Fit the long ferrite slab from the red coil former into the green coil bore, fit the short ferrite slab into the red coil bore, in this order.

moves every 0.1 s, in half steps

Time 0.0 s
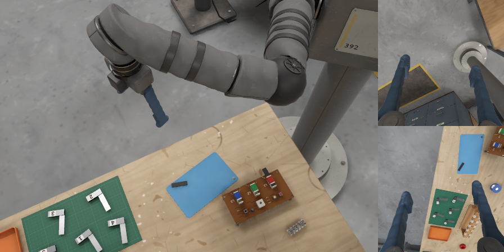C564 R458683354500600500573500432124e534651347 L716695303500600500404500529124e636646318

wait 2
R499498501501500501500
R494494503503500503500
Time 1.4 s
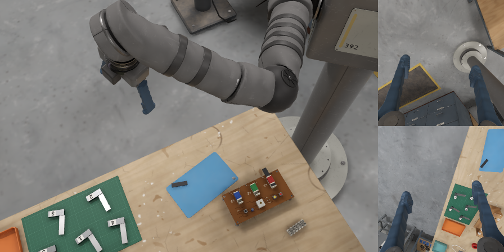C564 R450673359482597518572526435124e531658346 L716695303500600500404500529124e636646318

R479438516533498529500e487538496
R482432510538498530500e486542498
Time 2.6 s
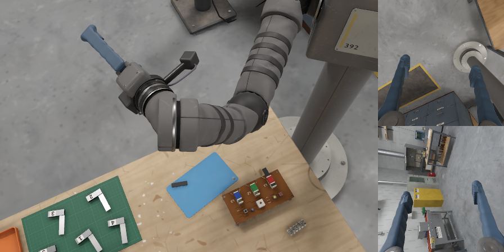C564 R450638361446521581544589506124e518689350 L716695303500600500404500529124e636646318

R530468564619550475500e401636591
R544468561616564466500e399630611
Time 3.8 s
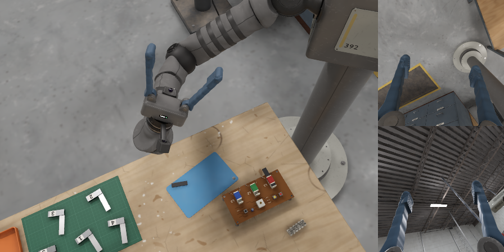C564 R489637348541410512590538478124e475720419 L716695303500600500404500529124e636646318

R517570341576588536500e439388612
R520598347577580547500e447374601
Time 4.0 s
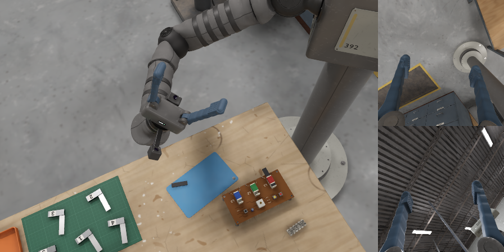C564 R491642335548414483579551467124e470712428 L716695303500600500404500529124e636646318

R565624378567560566500e459376579
R634630433546524579500e472400545
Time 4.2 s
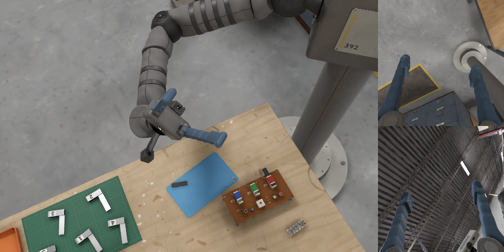C564 R494651323554428456563569465124e466702435 L716695303500600500404500529124e636646318

R688616495524486580500e483434506
R712596543507458575500e491462478
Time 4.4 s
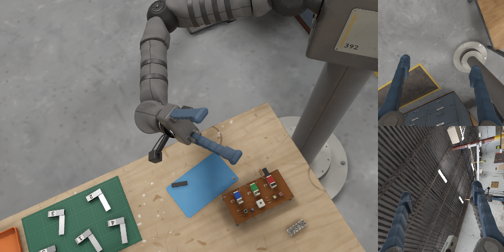C564 R508662321568447450546585472124e465696437 L716695303500600500404500529124e636646318

R707584571498444569500e494478459
R691584586497438568500e497484448
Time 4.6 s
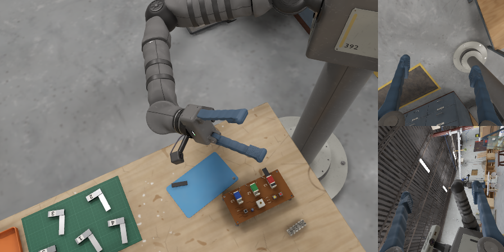C564 R522668324580458457535591477124e464694434 L716695303500600500404500529124e636646318

R670590591497438568500e500484442
R646600593495440569500e499482439
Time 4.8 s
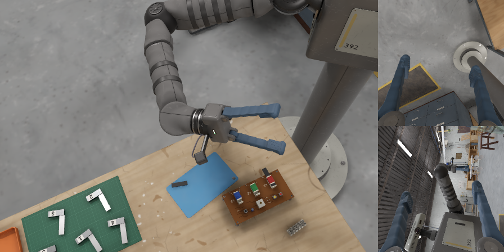C564 R541677332594477476518597482124e464693430 L716695303500600500404500529124e636646318

R619606590495444572500e501478441
R593612585495450572500e502474442
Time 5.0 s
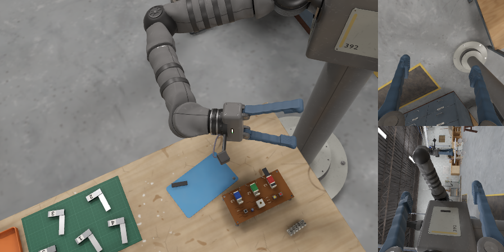C564 R552685340600496492503598482124e464692426 L716695303500600500404500529124e636646318

R566614576495456575500e502470445
R543614565495460575500e504466446
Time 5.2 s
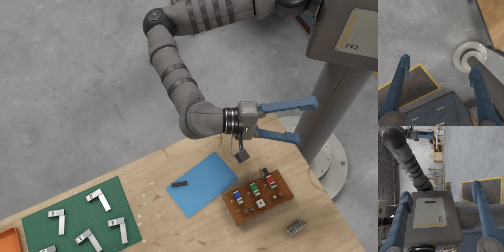C564 R558695346599516505485597480124e464690421 L716695303500600500404500529124e636646318

R520610555495466575500e504462449
R501604542494472574500e504460452
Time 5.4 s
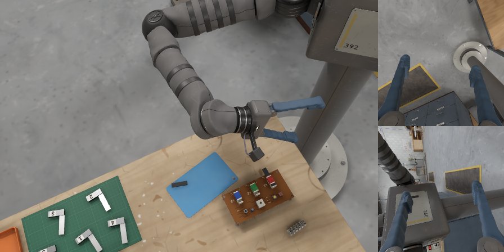C564 R561704351592536514468592477124e464687417 L716695303500600500404500529124e636646318

R484596532492476572500e504458457
R470588521490482570500e506458462
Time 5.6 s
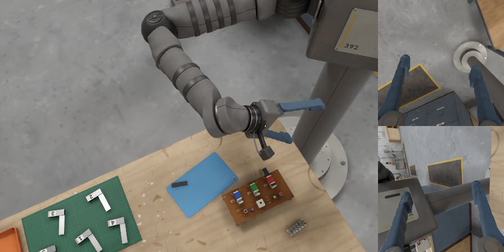C564 R560713354582554519452583472124e465684414 L716695303500600500404500529124e636646318

R458578510489486567500e506456464
R451568503487488564500e506456467
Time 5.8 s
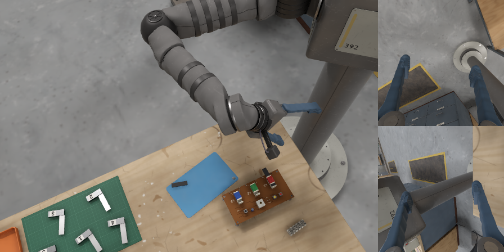C564 R557720356569569521438572467124e465680411 L716695303500600500404500529124e636646318

R445556495486492561500e507458469
R444546489486494558500e508458471
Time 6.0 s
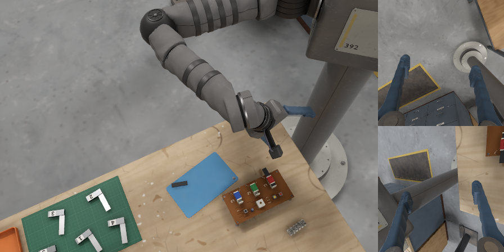C564 R553725356555581520428559463124e466677409 L716695303500600500404500529124e636646318

R443536485486496553500e508460474
R443528482485498549500e508460480
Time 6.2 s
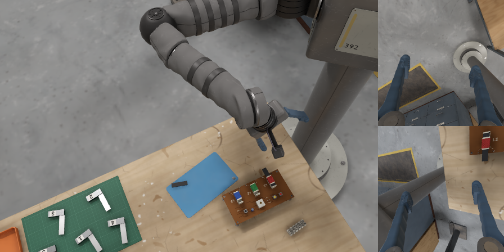C564 R548728355542589517420545460124e466674407 L716695303500600500404500529124e636646318

R443518479485500546500
R447512478484500540500
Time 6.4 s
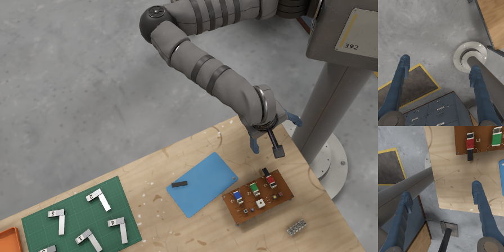C564 R543730353530594513415533458124e467671405 L716695303500600500404500529124e636646318

R451506479486502536500
R457504479487502532500
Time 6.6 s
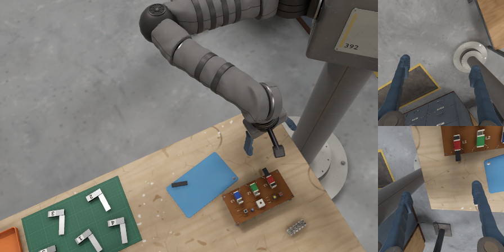C564 R539731351520598509412522457124e467668404 L716695303500600500404500529124e636646318

R463500481487502529500
R467498483488502524500
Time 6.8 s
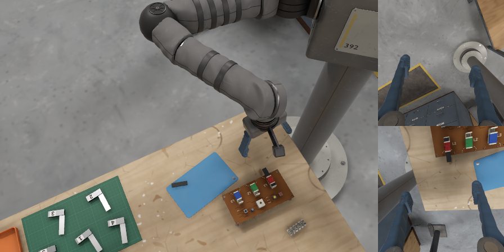C564 R536731349511599505410513457124e468667403 L716695303500600500404500529124e636646318

R473496485491500519500e505476494
R477496489493500516500
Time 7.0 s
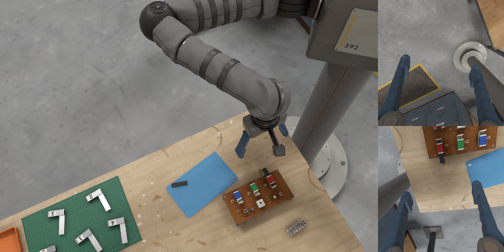C564 R534731348507600503410507457124e468665403 L716695303500600500404500529124e636646318

R483498492495500511500
hold
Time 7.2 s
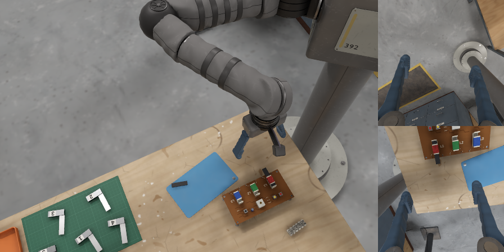C564 R531730347502600501410502457124e468663403 L716695303500600500404500529124e636646318

hold
hold
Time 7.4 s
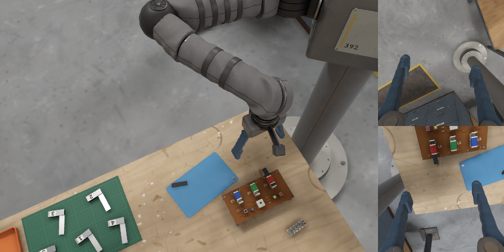C564 R531730347500600500410500457124e468663403 L716695303500600500404500529124e636646318

hold
R503516494500502500460
R505532489500502500460
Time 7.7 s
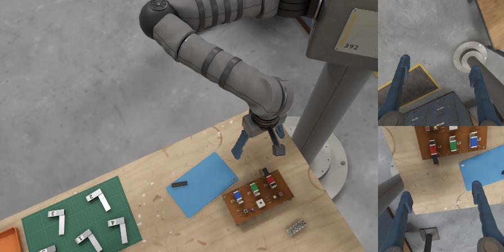C564 R531730347500600500410500457124e468663403 L716695303500600500404500529124e636646318

R507546484501500501460
R508552483
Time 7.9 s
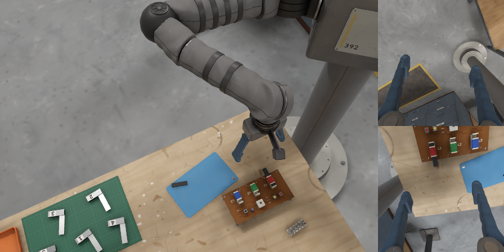C564 R531734346500600500409500458124e469665401 L716695303500600500404500529124e636646318

R508554483499500501500
R508554483499500501460
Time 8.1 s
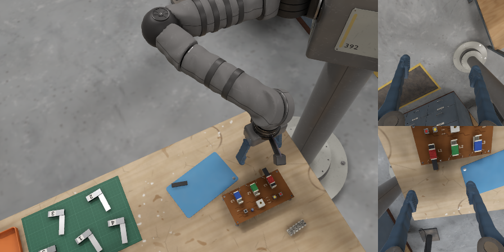C564 R532739344500600501409500458089e469667398 L716695303500600500404500529124e636646318

R507550484497500500460
R505544486500500500460
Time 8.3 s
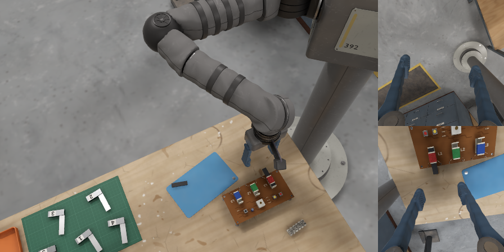C564 R533743343499600500409500458059e470669397 L716695303500600500404500529124e636646318

R504530490500500500465
hold
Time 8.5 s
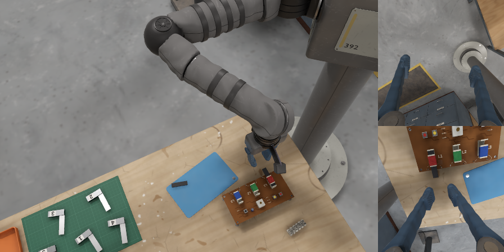C564 R533746342499600501409500458028e471670395 L716695303500600500404500529124e636646318

hold
hold
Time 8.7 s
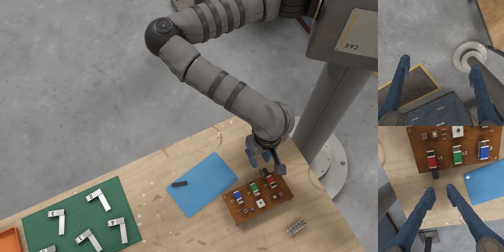C564 R533747342499600501409500458024e471671395 L716695303500600500404500529124e636646318

hold
R508522497
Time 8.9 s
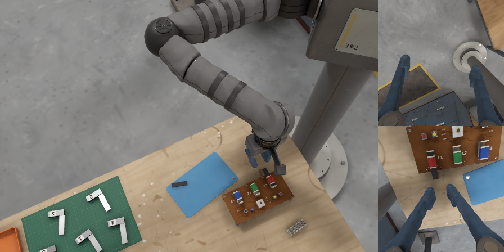C564 R533747342499600500409499458024e471671395 L716695303500600500404500529124e636646318

R514540494
R518552490
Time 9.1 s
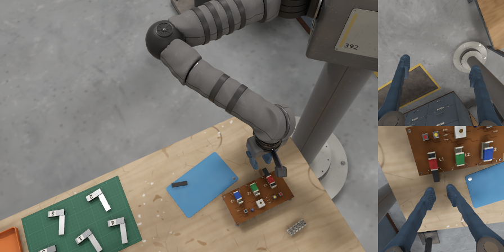C564 R535751341499600501409500458024e471672394 L716695303500600500404500529124e636646318

R517546488
R515536487
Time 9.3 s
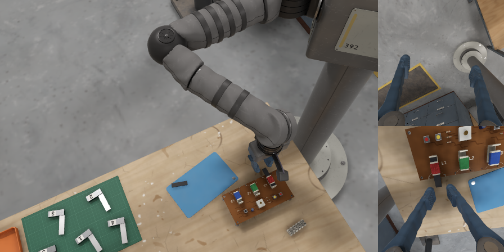C564 R536754340499600501409500458024e472674392 L716695303500600500404500529124e636646318

R511524485
R507514490
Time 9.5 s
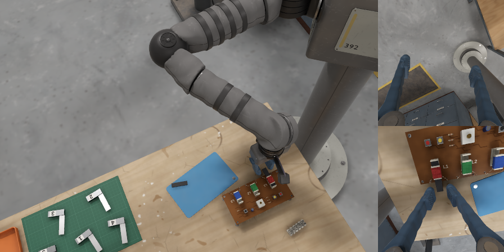C564 R537756339499600501409500458024e473676390 L716695303500600500404500529124e636646318

hold
hold
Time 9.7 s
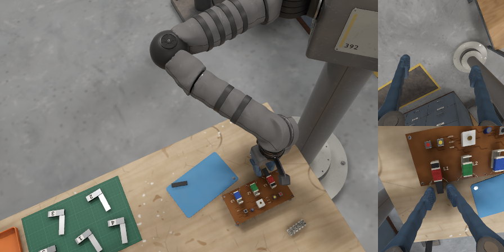C564 R537757338499600501409500458024e473676389 L716695303500600500404500529124e636646318

R500500500499500499476
hold
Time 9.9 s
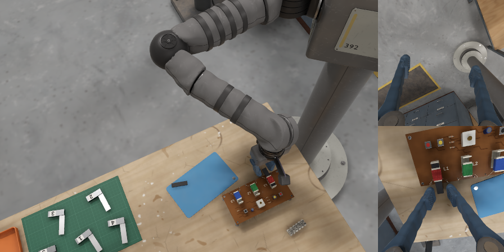C564 R537757338500600500409500458024e473676389 L716695303500600500404500529124e636646318

R500500500
hold
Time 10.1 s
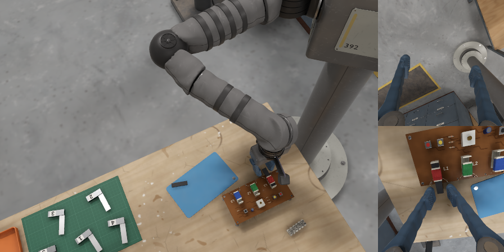C564 R537757338500600500409500458022e473676390 L716695303500600500404500529124e636646318

hold
hold
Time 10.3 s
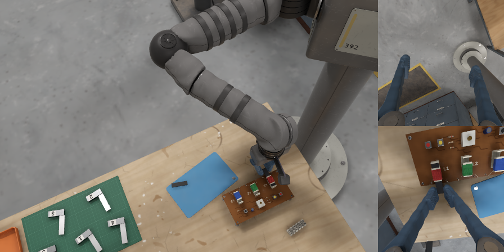C564 R537757338500600500409500458011e473676390 L716695303500600500404500529124e636646318

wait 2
R497500506
R492500514
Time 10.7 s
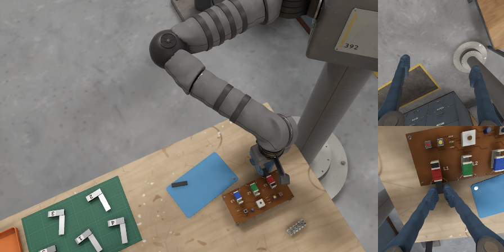C564 R537757339500600500409500458011e473676390 L716695303500600500404500529124e636646318

R487500526
R484500534
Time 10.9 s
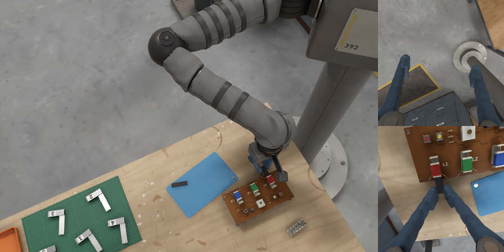C564 R536757340500600500409500458011e472676392 L716695303500600500404500529124e636646318

R483500536
R480500536
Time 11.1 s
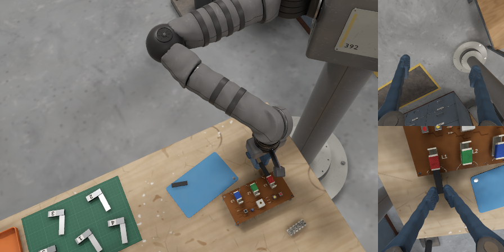C564 R534757344500600500409500458011e471676395 L716695303500600500404500529124e636646318

R467500524
R451500509
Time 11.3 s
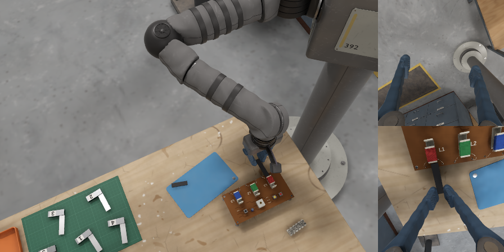C564 R532757346500600500409500458011e469676398 L716695303500600500404500529124e636646318

R435500488
R428500474
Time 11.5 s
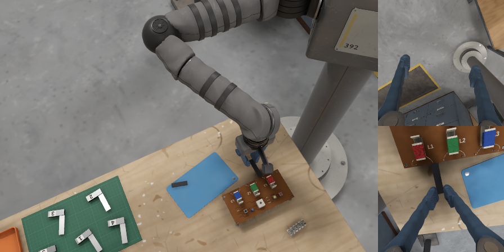C564 R528757346500600500409500458011e468676402 L716695303500600500404500529124e636646318

R445498471
R467498474
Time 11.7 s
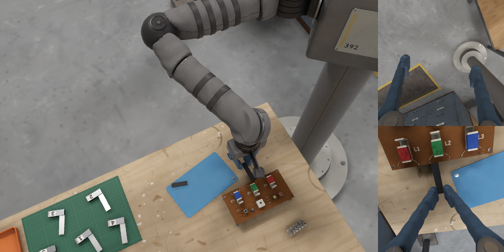C564 R522757343500600500409500458011e467675404 L716695303500600500404500529124e636646318

R488500483
R497500492
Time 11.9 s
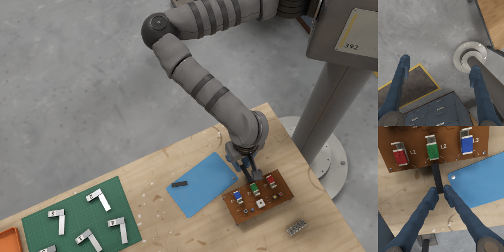C564 R521757341500600500409500458011e467675403 L716695303500600500404500529124e636646318

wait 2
R500500500500502500500
R503500497
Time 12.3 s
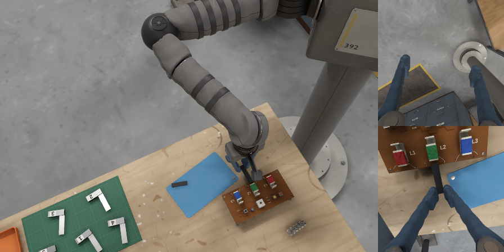C564 R521757341500600500409500458011e467675403 L716695303500600500404500529124e636646318

R504500496499504501500
R505500494499504501500
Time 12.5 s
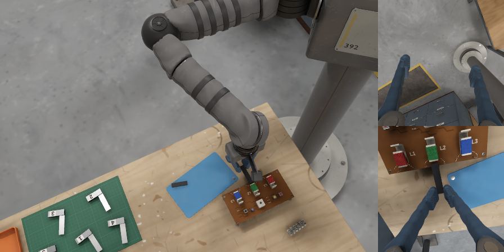C564 R521757341500600500409500459011e467675403 L716695303500600500404500529124e636646318

R503500494
R503500494
